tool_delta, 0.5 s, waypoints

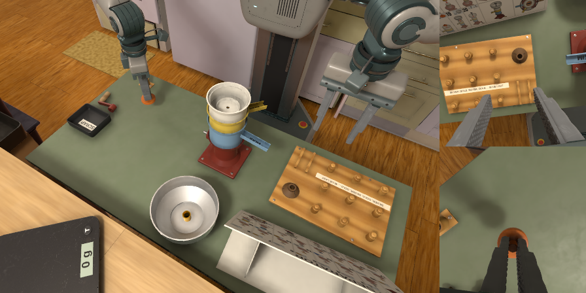R -230 647 669, 0 100 0, 27 0 -96, 12. L 259 469 380, 0 100 0, -87 0 49, 63. Base. Camera 716, 1 82 58, 100 -2 0

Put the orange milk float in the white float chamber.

R582607326500500500496 L500500500 B500500500
